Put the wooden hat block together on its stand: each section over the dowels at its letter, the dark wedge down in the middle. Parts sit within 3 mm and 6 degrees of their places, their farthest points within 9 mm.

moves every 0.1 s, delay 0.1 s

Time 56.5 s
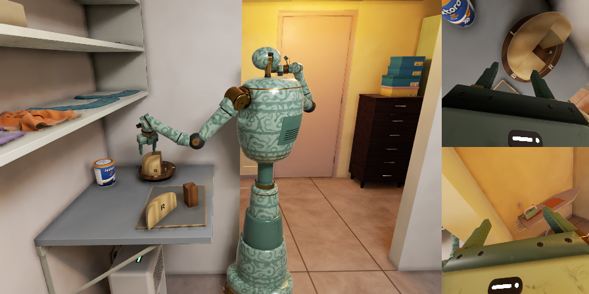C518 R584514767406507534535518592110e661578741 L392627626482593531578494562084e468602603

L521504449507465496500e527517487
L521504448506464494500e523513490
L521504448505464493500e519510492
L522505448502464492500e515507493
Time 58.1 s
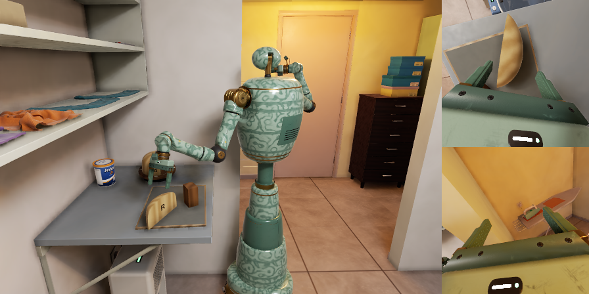C518 R584514767406507534535518592110e661578741 L426639538486594470410501543091e495612581

L499505498
L500502499500499500500
hold
hold
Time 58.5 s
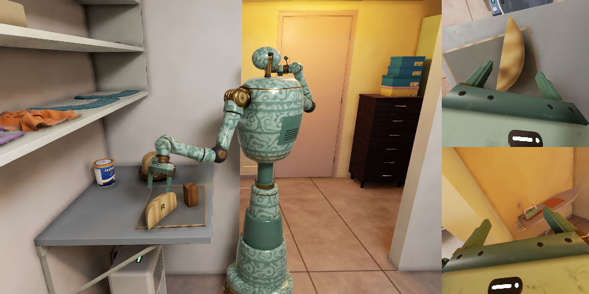C518 R584514767406507534535518592110e661578741 L426642536486594469410501543091e496612580

hold
L499509495
L499520490
L497530487499500501500
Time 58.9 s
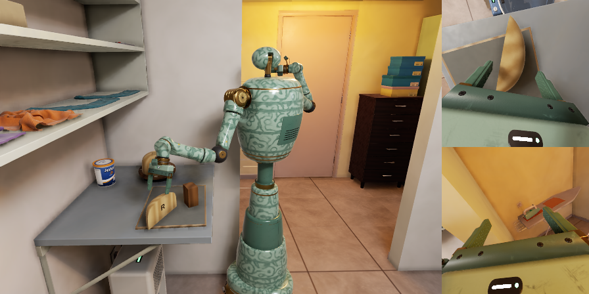C518 R584514768406507534535518592110e661578741 L426645534487594469409501542091e497612579

L495536486
L496530489
L498519493500500500500
L498511497
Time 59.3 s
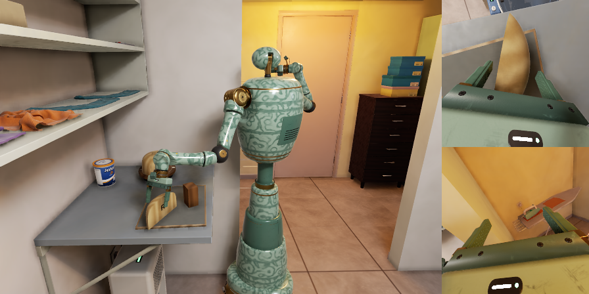C518 R584514767406507534535518592110e661578741 L424657529486594468409501542091e498610575

L499505499
L500502499
hold
L500500500
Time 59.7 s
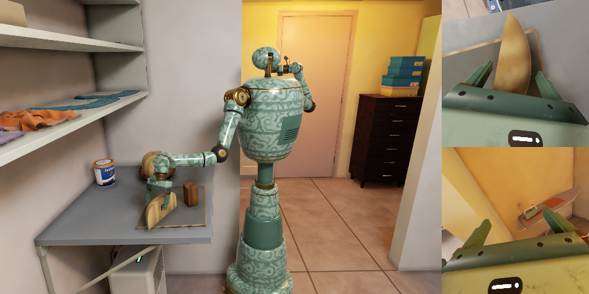C518 R584514767406507534535518592110e661578741 L424660528486594468409501542091e498609574

L500499500500500500460
L500499500500500500460
L500500500500500500478
L500500500
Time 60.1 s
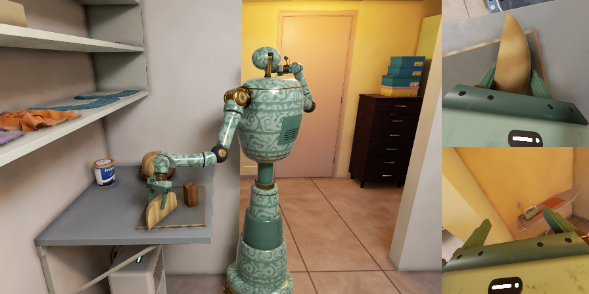C518 R584514767406507534535518592110e661578741 L424660528486594468409501542062e498609574

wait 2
L500489501
L499478504500502500500e502500499
L495467514500507501500
L493460526499514501500
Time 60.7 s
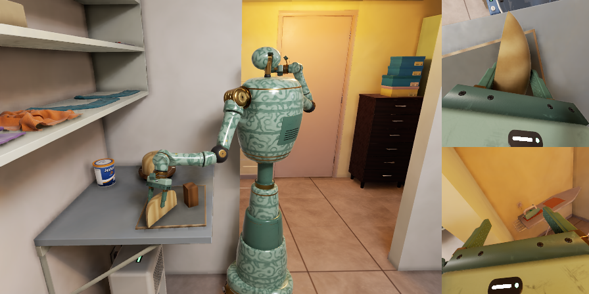C518 R583514767406507534535518592110e661578741 L424657529486594469410501543062e498610574

L490461537499522501500
L487467543499529501500
L485472546498532501500
L485475547497532502500e503500498
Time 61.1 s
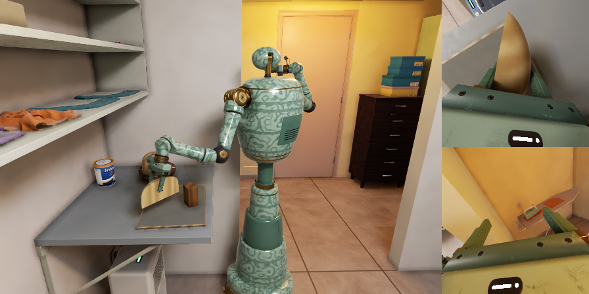C518 R584514767406507534535518592110e661578741 L420642544476593474428500569062e499612577

L486477549497532502500
L487478551497533502500
L489479552497533501500
L491480552497533500500
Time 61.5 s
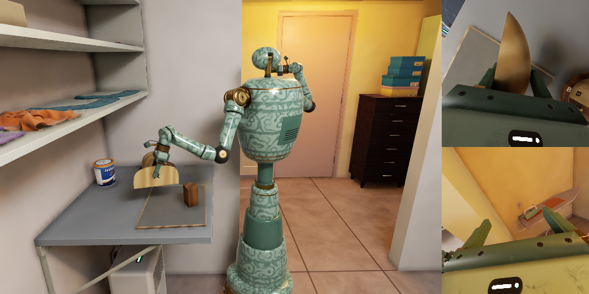C518 R584514767406507534535518592110e661578741 L414632565463592485469503595062e499611576

L493482553497533500500
L495483553498533499500
L498484554498533498500
L501485555499533498500
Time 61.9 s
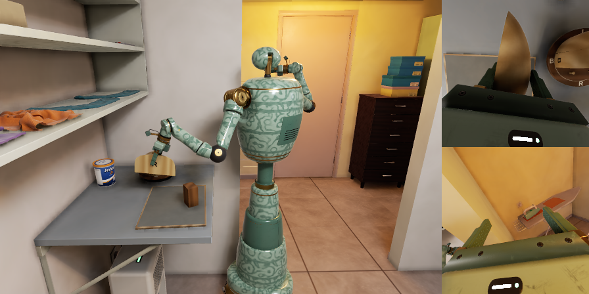C518 R583514767406507534535518592110e661578741 L411626585460592499512506599062e495609575

L504487555500533497500
L506489555501533496500e477490503
L508490555501533497500e477491507
L510491555501532497500e477490508
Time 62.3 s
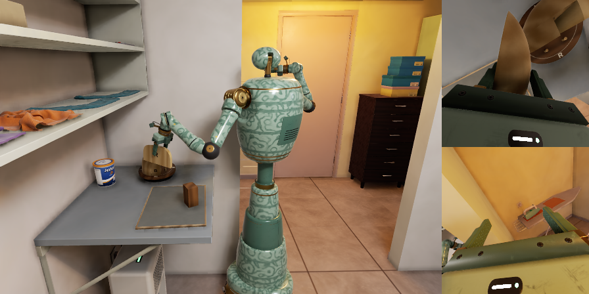C518 R583514767406507534535518592110e661578741 L412622609469594516558505581062e485605575

L512493554501532497500e477491512
L513496553501532498500
L511502552501529499500
L508509550501523500500e487505531
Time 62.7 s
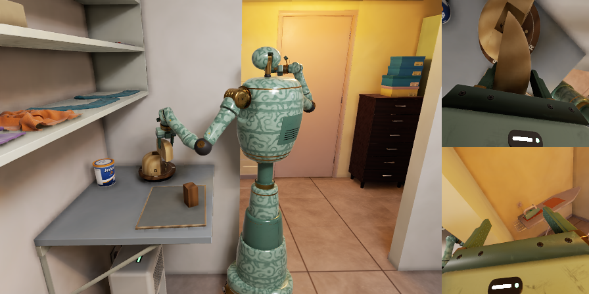C518 R583514767406507534535518592110e661578741 L417620633485595529590500544062e476601581

L502519545501514500500e496513539
L497528538501506500500
L492536526
L489538514
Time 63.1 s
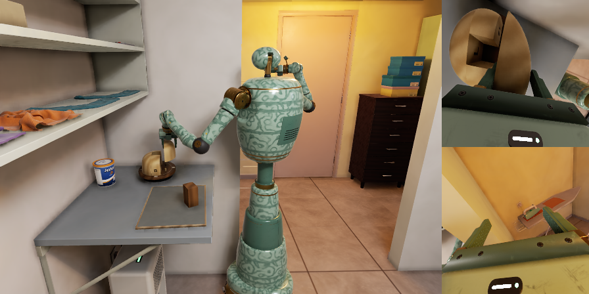C518 R583514768406507534535518592110e661578741 L419629655496594533599498516062e474606597

L491528505500500501500
L495516500
L497507500
L499503500
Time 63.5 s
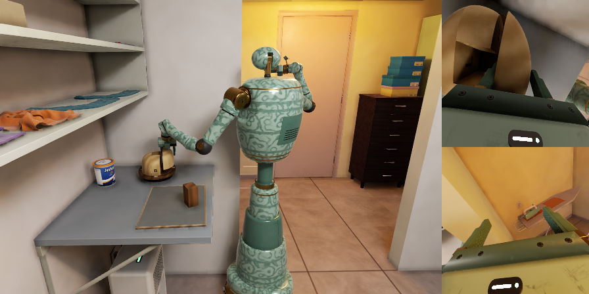C518 R583514767406507534535518592110e661578741 L416643659496594533599499516062e476609603

hold
hold
hold
L496497500
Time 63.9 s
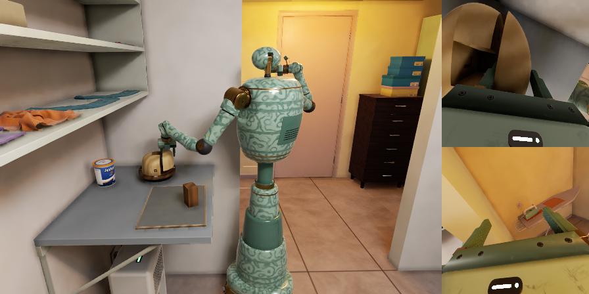C518 R583514767406507534535518592110e661578741 L415644659496594533599499516062e477609603

L492496501
L491496501500501501500
L492497501
L496499500e499500505
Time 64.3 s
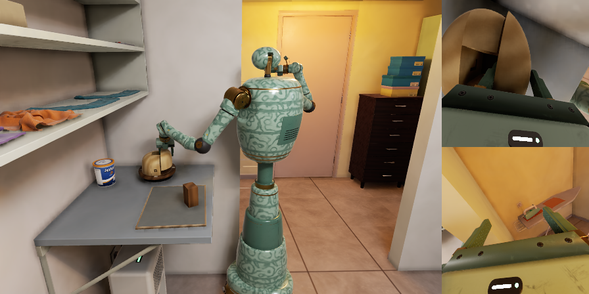C518 R583514768406507534535518592110e661578741 L412643660496594533599499515062e474608604

L499501499
L501503499
L501505500
L501507500
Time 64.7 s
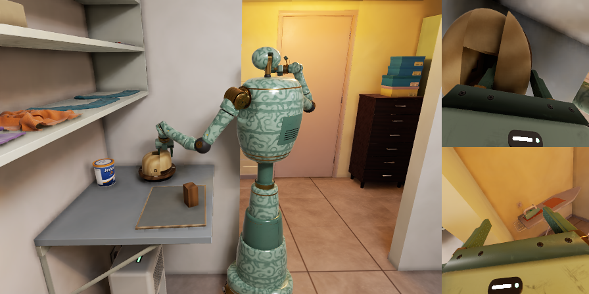C518 R584514767406507534535518592110e661578741 L411645660495594534599500515062e474608606

L500508500
L501511500
L501516500
L501520499
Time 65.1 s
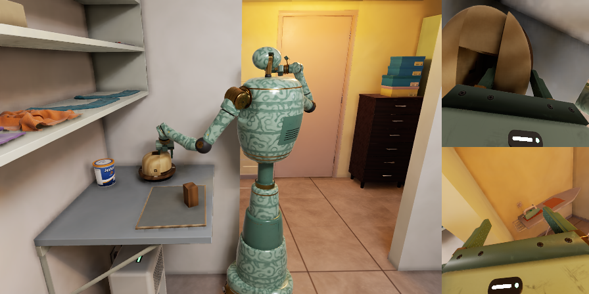C518 R584514767406507534535518592110e661578741 L411647660494594534599501515062e475608606

L501522498
L501519498
hold
hold
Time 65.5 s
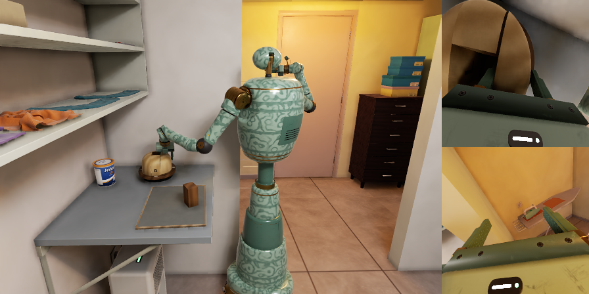C518 R585514767406506534535518592110e661578741 L411650660494594535599501515063e476609606

hold
L500506499499500500500
L500501499500500500520
L500499499
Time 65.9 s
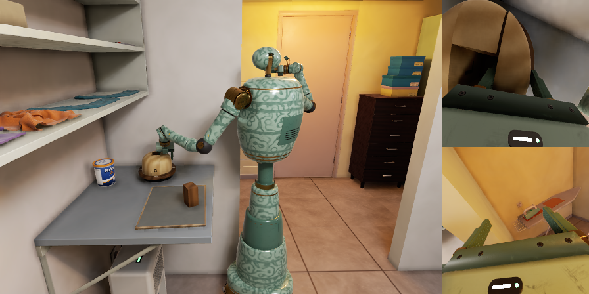C518 R584514767406507534535518592110e661578741 L411650660494594535599501515062e476609606

hold
hold
L501498500
L500488500
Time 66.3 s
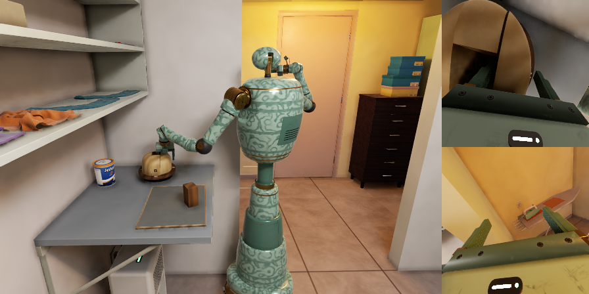C518 R584514767406507534535518592110e661578741 L411650660494594535599501516082e476609605

L500477500
L501467499e493495500
L502462499e491493500
L505469498e493494496
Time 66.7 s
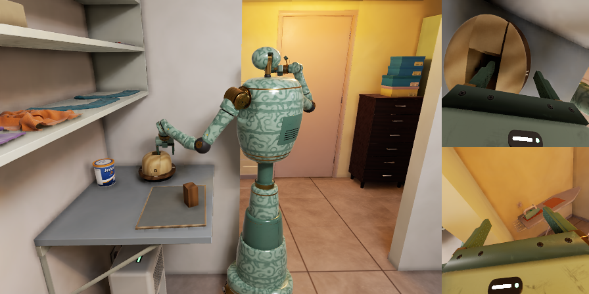C518 R583514767406507534535518592110e661578741 L411641660494594535599501515082e474607605

L507481496500500500486e497497494
hold
L501500499500500499460
L500508500500501499460
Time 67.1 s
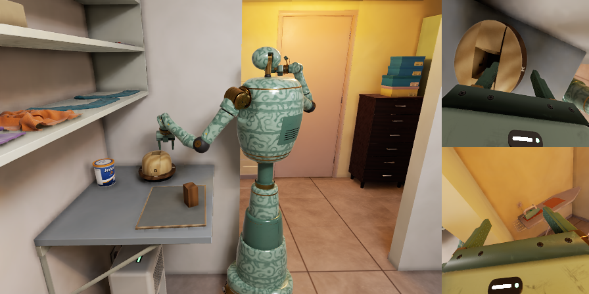C518 R584514767406507534535518592110e661578741 L413632659493594534599501516068e473606603

L500514500500501500469
L500515500
L499513500
L499514500
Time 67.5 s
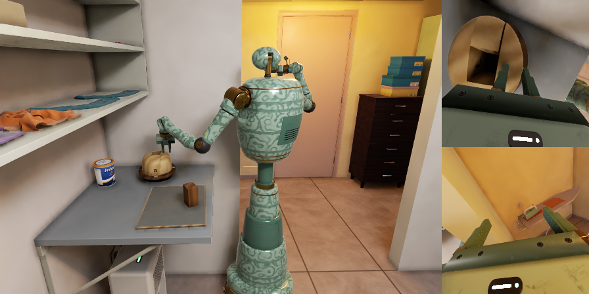C518 R584514767406507534535518592110e661578741 L413637659494594535599501515017e474607604

L499515500
L501516500
L501515501
hold
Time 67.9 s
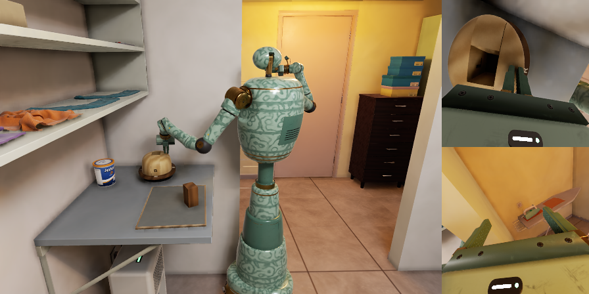C518 R585514767406506534535518592110e661578741 L412638659492593535599503515006e475607604

hold
L501518503
L501521504
hold
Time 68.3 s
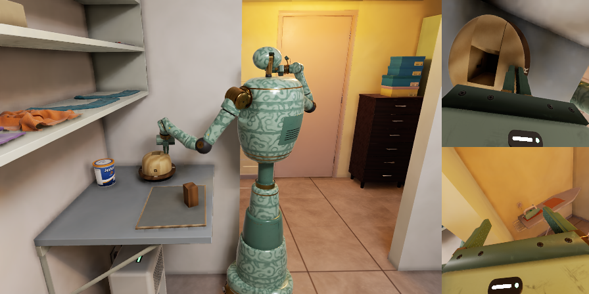C518 R585514767406506534535518592110e661578741 L412638659491593535599503515006e475608604

L501521504
hold
hold
L501511502500500498494
L500502500500500499500e504503500
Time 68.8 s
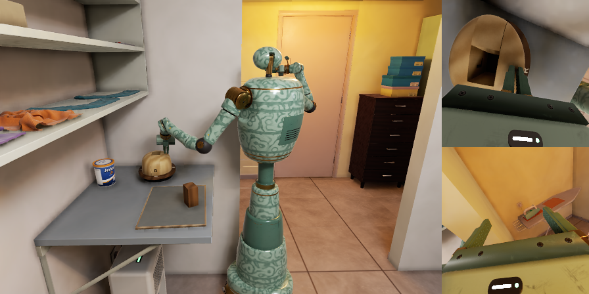C518 R585514767406506534535518592110e661578741 L412638659491593535599504515006e475608604

L500498500500500499508
hold
L499500500
L500498499
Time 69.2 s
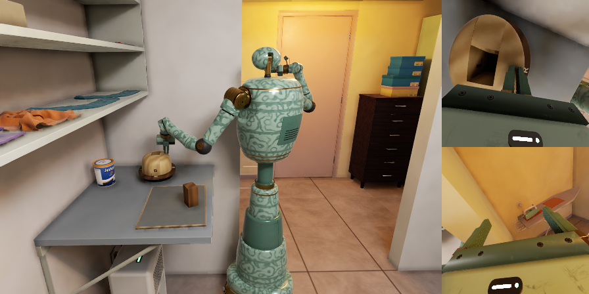C518 R584514768406507534535518592110e661578741 L413638659491594534599504515006e476608604

L501489494
L505480488
L512476474499499500500
L518477461497497501540e507496464
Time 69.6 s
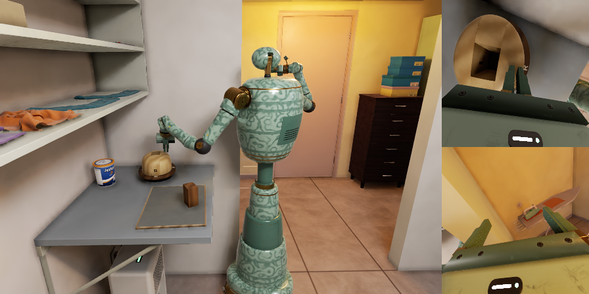C518 R583514768406507534535518592110e661578741 L413635657491594534599504515006e475607601

L523483453492496502540e511494458
L525491449486495502540e512489455
L525497447482495502535e512485455
L525501447480495503500
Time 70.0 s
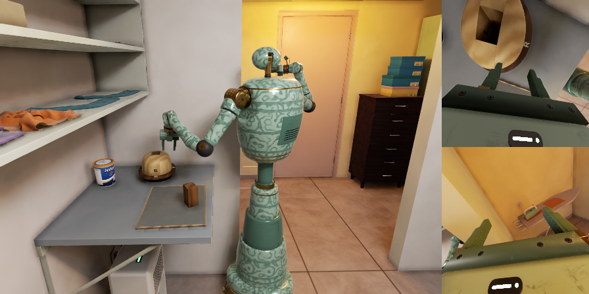C518 R584514767406507534535518592110e661578741 L421626639486596525598509520054e479605583

L525502446480495504500e514475451
L526502446482495504500
L526502448488496503500
L526502450495496502500e547504480
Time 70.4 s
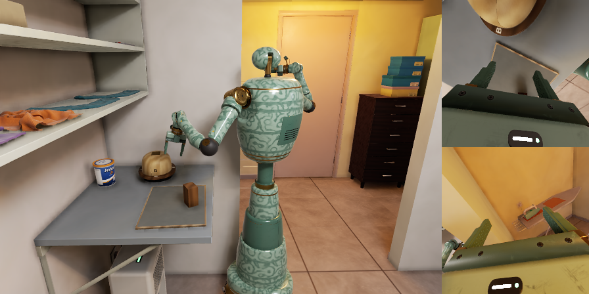C518 R584514768406507534535518592110e661578741 L431626615479598496595521523080e487596563

L526502452502495501500e560514491
L526503453508495500500e566517501
L526503453515495499500e566514507
L527503454520495499500e558509509
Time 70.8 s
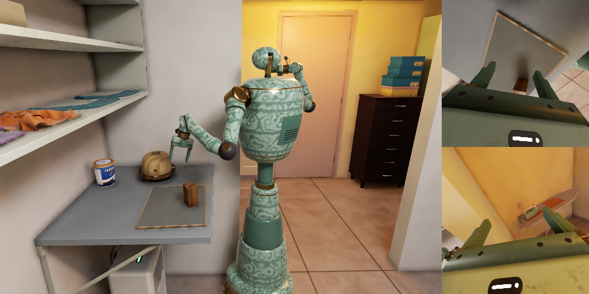C518 R584514767406507534535518592110e661578741 L443627591477597495592524530080e511601558

L527503455521495498500e547502507
L527503456521495497500e536496502
L526503456519495498500e529493500
L525506457515495499500e522493499
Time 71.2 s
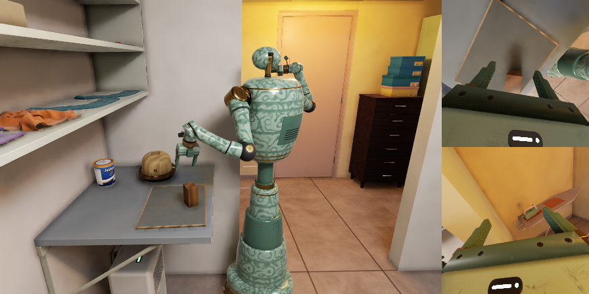C518 R584514767406507534535518592110e661578741 L455628571479595524590509542080e533602560

L522512461509496499500e514497502
L517517468504498499500e507502505
L509517483
L501514496
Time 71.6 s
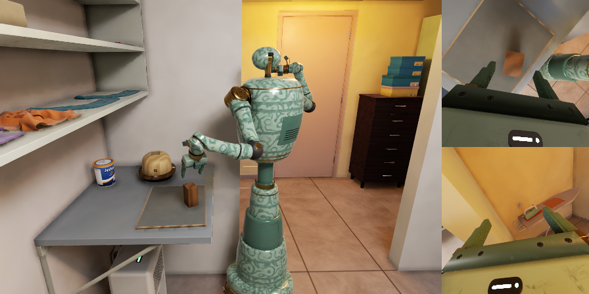C518 R584514767406507534535518592110e661578741 L464632554479590539588500548080e540601561

L498509502
L499505502499499500500
hold
L500501500
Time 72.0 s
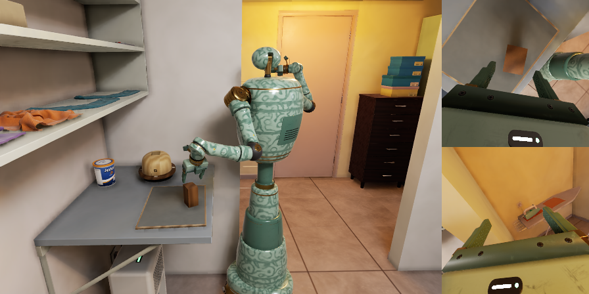C518 R584514767406507534535518592110e661578741 L465637554479590538588500548080e539603563

hold
hold
hold
hold
L498505503501500499500
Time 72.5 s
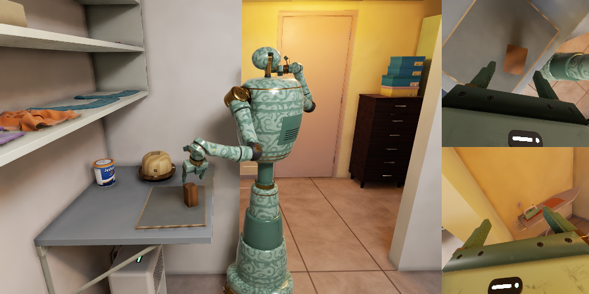C518 R584514767406507534535518592110e661578741 L465637554479590538587500549080e539603564

L495512506
L493520509e491514516
L493525511e489517521
L494521510
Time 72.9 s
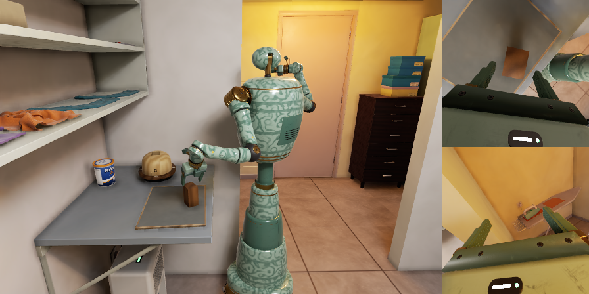C518 R584514767406507534535518592110e661578741 L463642556479590539587499549080e537607567

L497513506
L499507503
L499504502
hold
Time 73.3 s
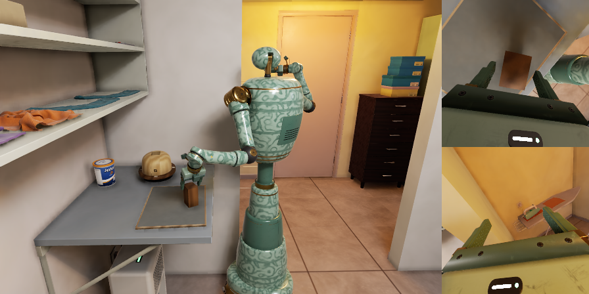C518 R584514767406507534535518592110e661578741 L461649559480590539588499548080e535611572

L500501500
L500500500500500500461
hold
hold
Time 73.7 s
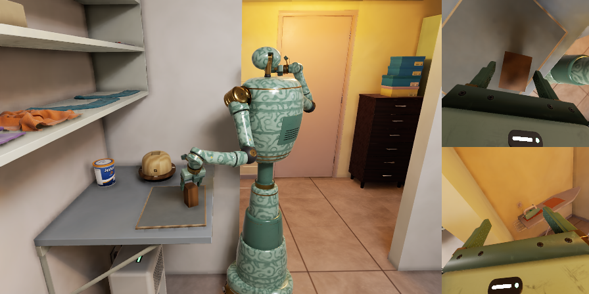C518 R584514767406507534535518592110e661578741 L461650559480590539587499548080e534611573

hold
hold
hold
L500489500
L498478502
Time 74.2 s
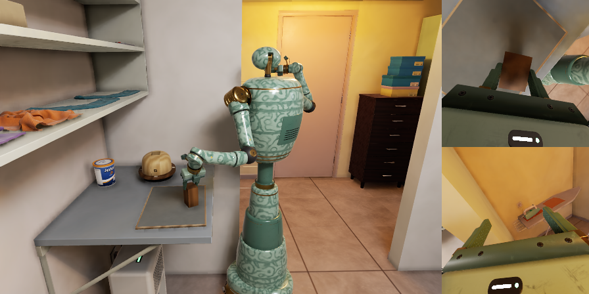C518 R584514767406507534535518592110e661578741 L461650559480590539588499548053e534611573

L493469511499501500500e501490484
L487464521499502501500e496490483
L480466529496503502500e490491485
L476472535492505502500e483494488
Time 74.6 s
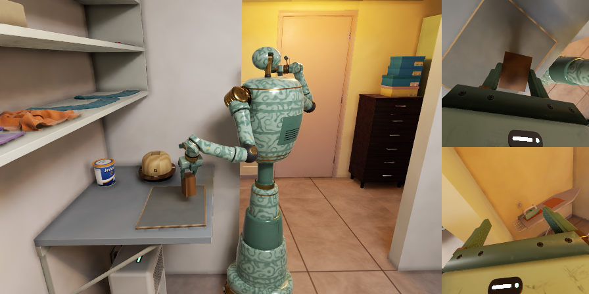C518 R584514767406507534535518592110e661578741 L457635566480591537588501547053e535607566

L474478537489505503500e476497490
L473482537487505503500e470496490
L473483538487505503500e462493488
L473484538487505502500e456490488
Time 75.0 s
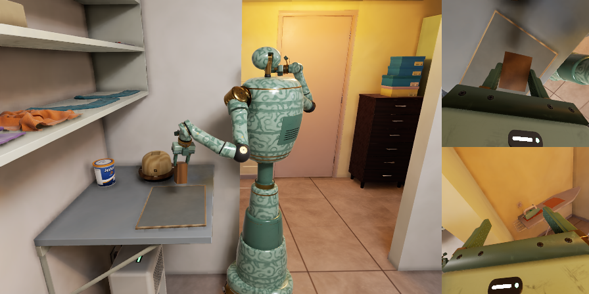C518 R584514767406507534535518592110e661578741 L447627580478595523591511540053e524604561

L473485538489505502500
L472484539492505502500
L473484540496505501500e446481498
L473484540499505500500e448483506
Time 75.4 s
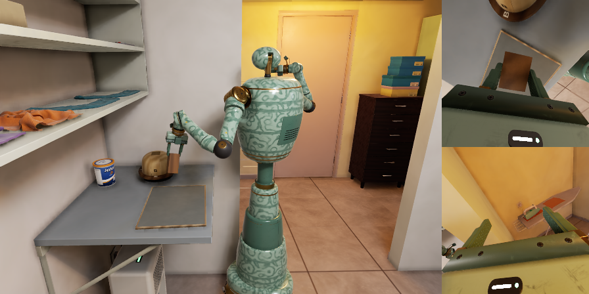C518 R584514767406507534535518592110e661578741 L433620600476597507594521529053e502597556

L473484542504505500500
L473484543508505500500
L473484543511505501500e467495521
L473483544513505501500e471500525
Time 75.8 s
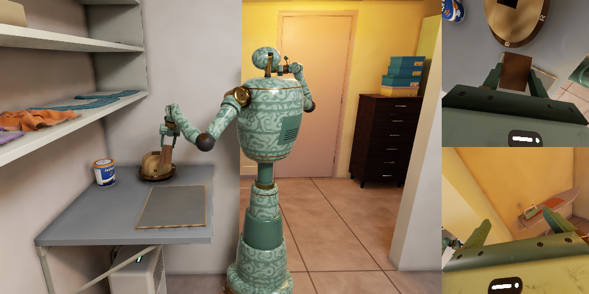C518 R584514767406507534535518592110e661578741 L422614619478596515596519523053e481590561

L473483545514505500500e473501527
L472483545514505500500e475500529
L472485545512505501500e476500532
L472489544509504502500e478500535
